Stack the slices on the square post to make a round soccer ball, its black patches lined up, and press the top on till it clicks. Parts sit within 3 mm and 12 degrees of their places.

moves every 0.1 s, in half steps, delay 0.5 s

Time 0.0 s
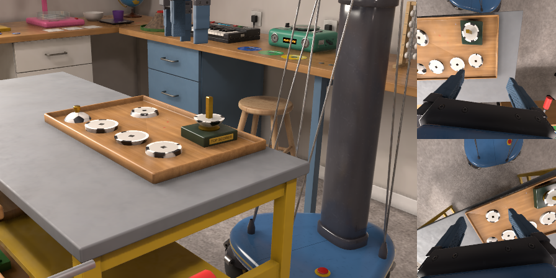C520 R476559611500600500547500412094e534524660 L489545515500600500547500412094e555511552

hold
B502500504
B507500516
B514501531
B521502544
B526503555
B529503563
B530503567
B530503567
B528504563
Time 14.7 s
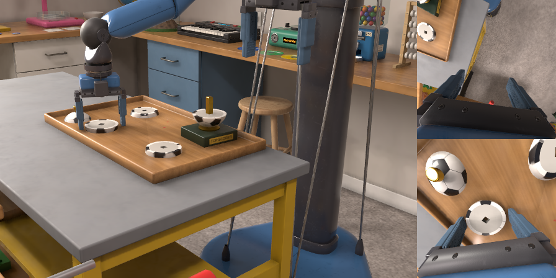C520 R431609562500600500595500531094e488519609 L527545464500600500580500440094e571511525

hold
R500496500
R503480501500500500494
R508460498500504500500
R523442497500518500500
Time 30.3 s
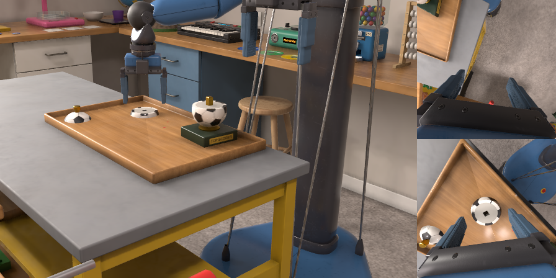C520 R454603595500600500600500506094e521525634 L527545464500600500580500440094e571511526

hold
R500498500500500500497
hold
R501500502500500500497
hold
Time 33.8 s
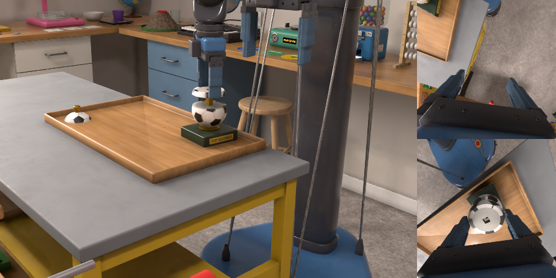C520 R499581546500600500529500404079e513525624 L527545464500600500580500440094e571511526

R502506499
R500508500
R500510500
R500512500
R500510500
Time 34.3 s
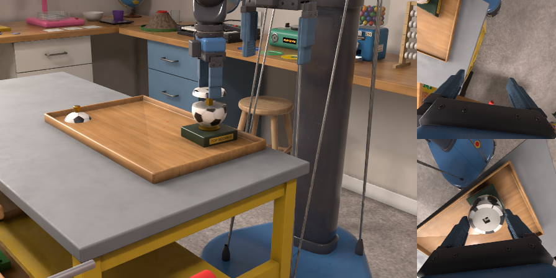C520 R499582546501600500529500404079e513525624 L527545464500600500580500440094e571511526

R500510500
R500510500
R501510502
R501510502
R500510500
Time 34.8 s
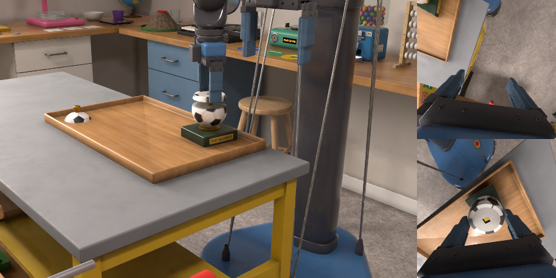C520 R500584546501600500529500404079e513525624 L527545464500600500580500440094e571511526

hold
hold
hold
R500500500501500502515
hold
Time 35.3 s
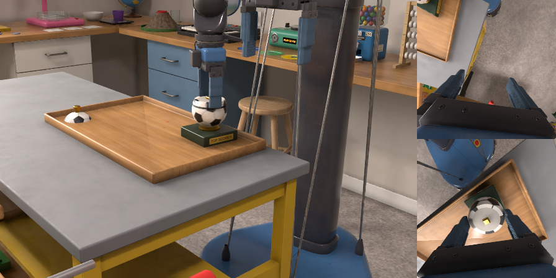C520 R499588546500600500529500404079e513525624 L527545464500600500580500440094e571511525

hold
hold
hold
hold
R501486502
R499464503
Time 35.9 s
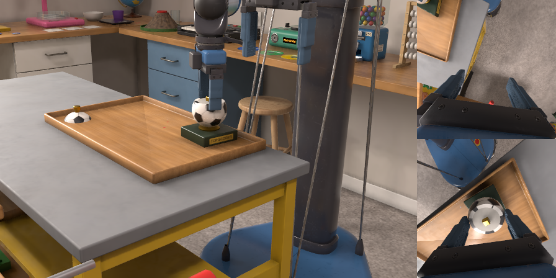C520 R499588545500600500529500404079e513525624 L527545464500600500580500440094e571511526

R476454510500494500500
R441456522500484500500
R415470531500472500460
R402490536500460500460
R399506540500454500460
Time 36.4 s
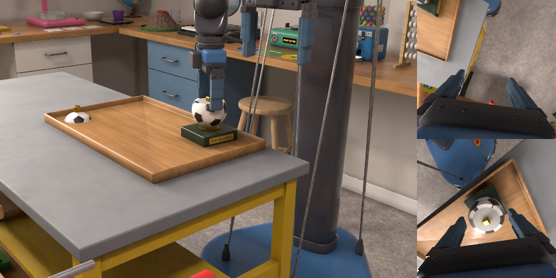C520 R500586546500600500529500404094e513525624 L527545464500600500580500440094e571511526

R398514538501454502500
R398516538501454502468
R398516538501452502500
R398518538501452502500
R398520538501454502500
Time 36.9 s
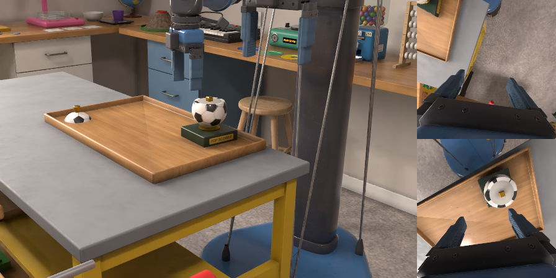C520 R483578552500600500548499412093e512525626 L527545464500600500580500440094e571511525

R398520538501454502500
R396520539501454502500
R398520538501452502500
R400520537501452502500
R405520534499454503500
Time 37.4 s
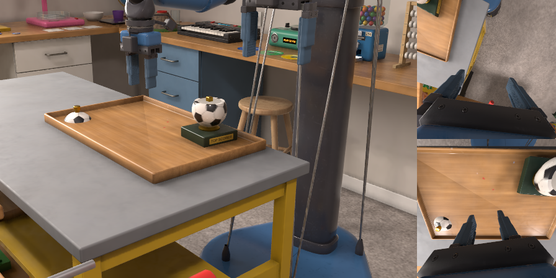C520 R455582563501600500581499442046e508525623 L527545464500600500580500440094e571511525

R415520531499456503500
R432516525501462502500
R453512518501472502500
R473508510501482502500
hold
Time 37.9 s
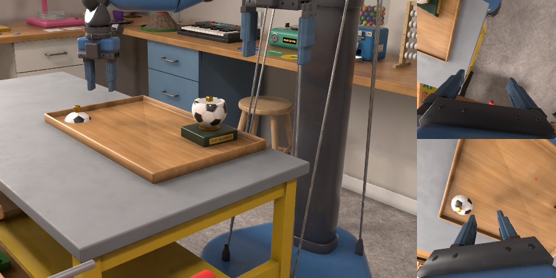C520 R427588574501600500599499483046e494522617 L527545464500600500580500440094e571511526

hold
hold
hold
R498524501
R498548501
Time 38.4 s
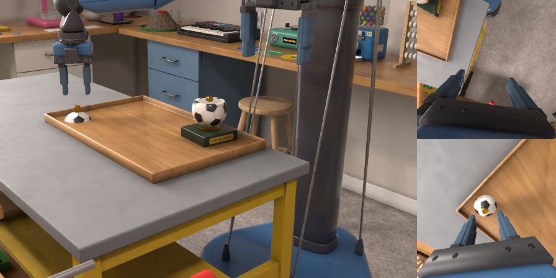C520 R411592580500600500599500514046e482518614 L527545464500600500580500440094e571511526

R500548500
R500536500
R500524500
R500512500500500500462
R501506502
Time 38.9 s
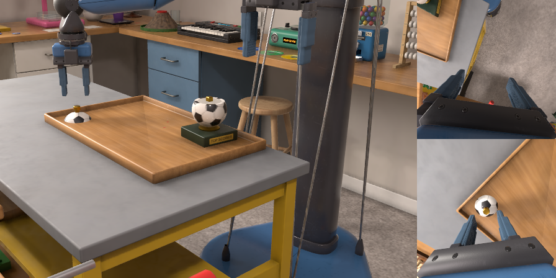C520 R411594580500600500599500514046e481518614 L527545464500600500580500440094e571511526

hold
hold
hold
hold
hold
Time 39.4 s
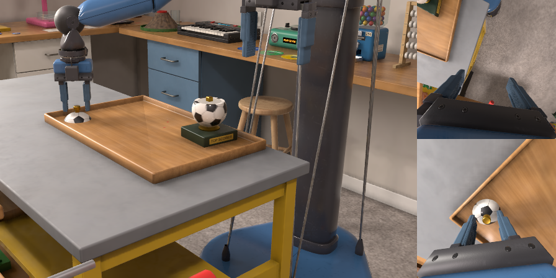C520 R411603580500600500599500514046e478516612 L527545464500600500580500440094e571511525

hold
R502496499
R504480498
R505460497500502500500
R519440492500510500500
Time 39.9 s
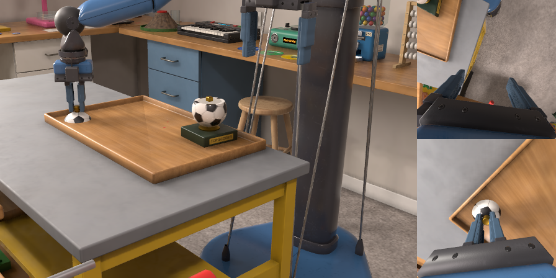C520 R411604580500600500599500514017e478516612 L527545464500600500580500440094e571511526

R536428488500522500500
R556428482500534500500
R573434475500542500500
R583446469499544498500
R590458466499546498500
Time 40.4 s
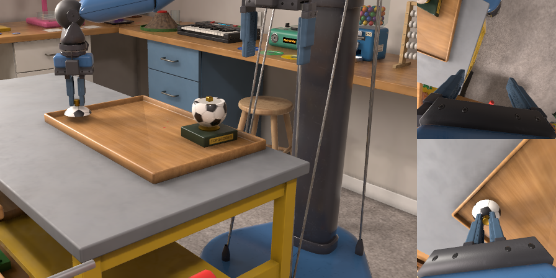C520 R412597580500600500599500512016e480517613 L527545464500600500580500440094e571511525

R594468464501546497500
R595476466501546497500
R597482465499546498500
R598486464499546498500
R600488463499548498500
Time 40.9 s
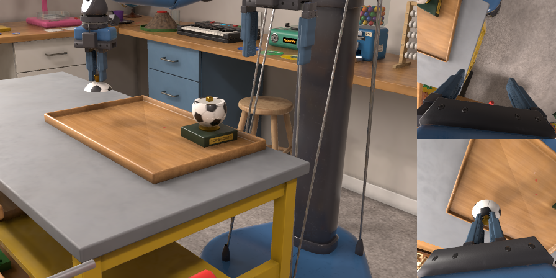C520 R430580573499600500597501477016e495522617 L527545464500600500580500440094e571511525

R600492463499548498500
R600498463499546498500
R600500463499546498500
R598502464499546498500
R597506465499546498500
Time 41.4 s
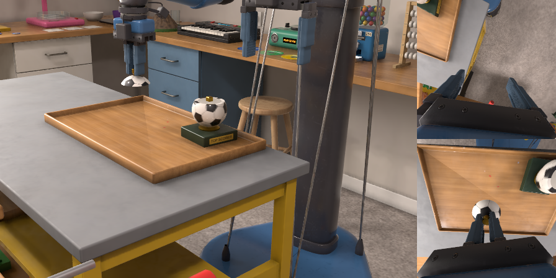C520 R456574562499600500578501438016e507525622 L527545464500600500580500440094e571511525

R589508467499544498500
R580510471499542498500
R559510478499534498500
R537510485499524498500
R519506492
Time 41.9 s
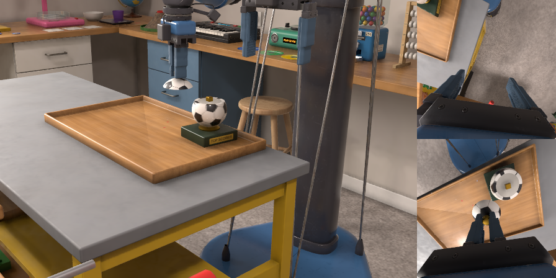C520 R483573552499600500544500410016e512525626 L527545464500600500580500440094e571511526

R506502499500504500500
hold
hold
hold
R502502499
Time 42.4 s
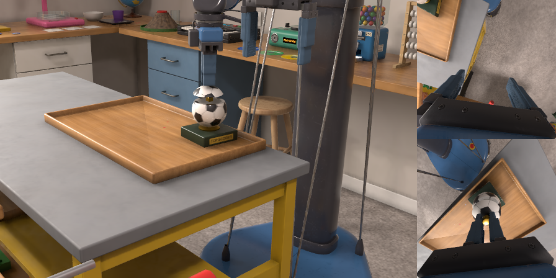C520 R499576546500600500515500401016e513525624 L527545464500600500580500440094e571511525

R502504499
R502506499
R500506500
R500508500
R500510500
R500508500
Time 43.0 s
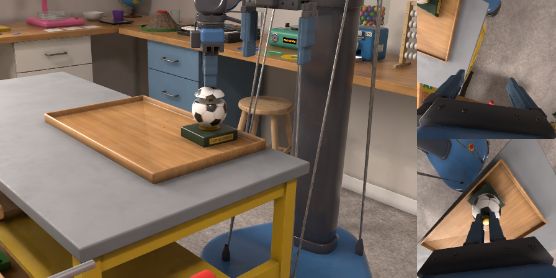C520 R500577546500600500514500401016e513525624 L527545464500600500580500440094e571511526

R500508500
R501508502
R501508502
R500510500
R500514500
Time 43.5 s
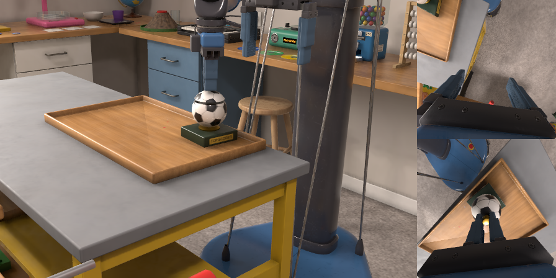C520 R500579545500600500514500401016e513525624 L527545464500600500580500440094e571511526

R500514500
hold
R500510500
R501506502
R501500502
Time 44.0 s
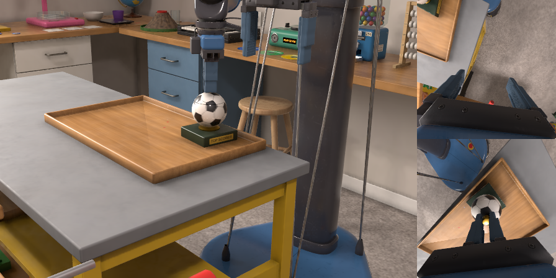C520 R499580546500600500514500401016e513525624 L527545464500600500580500440094e571511525

R500496500
R502494499
hold
hold
hold
R500498500
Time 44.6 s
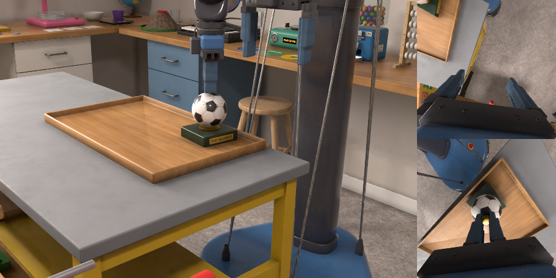C520 R499580546500600500514500401016e513525624 L527545464500600500580500440094e571511526

hold
hold
hold
R500500500
hold
hold
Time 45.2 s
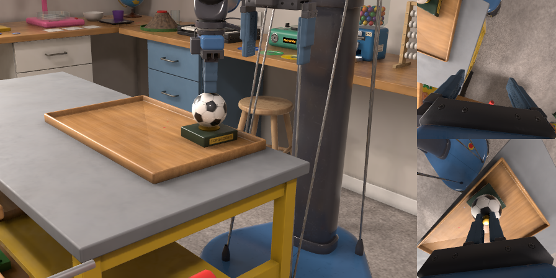C520 R499580546500600500514500401016e513525624 L527545464500600500580500440094e571511525

hold
hold
R500500500500500500524
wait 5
R501488502500500500540
R502464504500500500540
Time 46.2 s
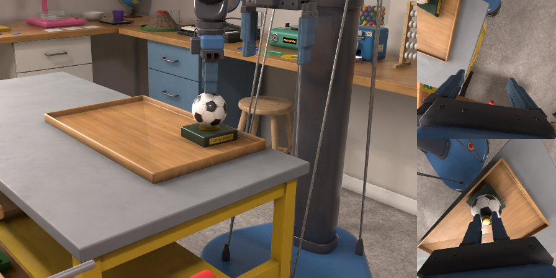C520 R499580545500600500514500401039e513525624 L527545464500600500580500440094e571511526

R501446506500500500540
R502444512
R504450520
R504456529
R505464540
R507478548
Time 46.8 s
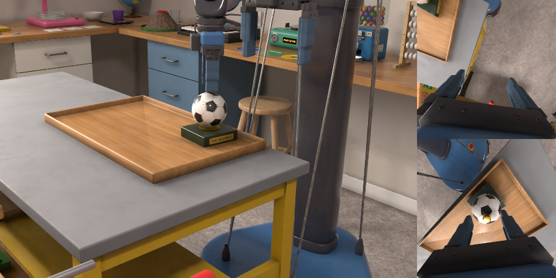C520 R500576546500600500514500401069e513525624 L527545464500600500580500440094e571511525

R506488542
R504494520
hold
R500502500
hold
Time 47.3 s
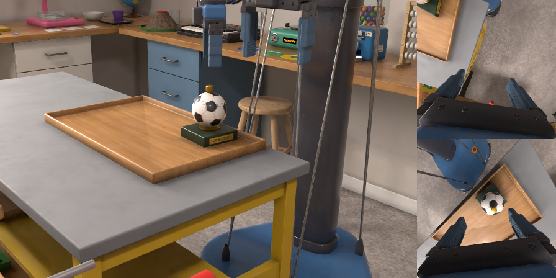C520 R501563552500600499514499401094e513525629 L527545464500600500580500440094e571511525

hold
hold
hold
hold
hold
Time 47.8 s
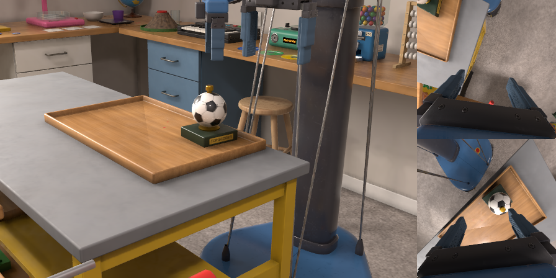C520 R502562558500600500514500401094e514525634 L527545464500600500580500440094e571511526

hold
hold
hold
hold
hold
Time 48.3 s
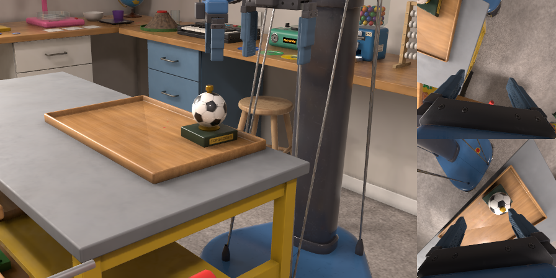C520 R502562558500600500514500401094e514525634 L527545464500600500580500440094e571511526

hold
hold
hold
hold
hold
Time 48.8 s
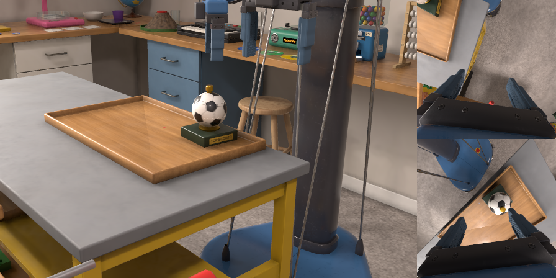C520 R502562558500600500514500401094e514525634 L527545464500600500580500440094e571511526

hold
hold
hold
hold
hold
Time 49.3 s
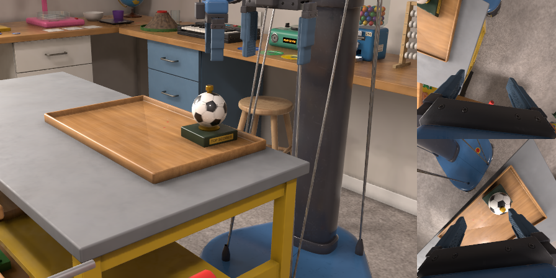C520 R502562558500600500514500401094e514525634 L527545464500600500580500440094e571511526

done
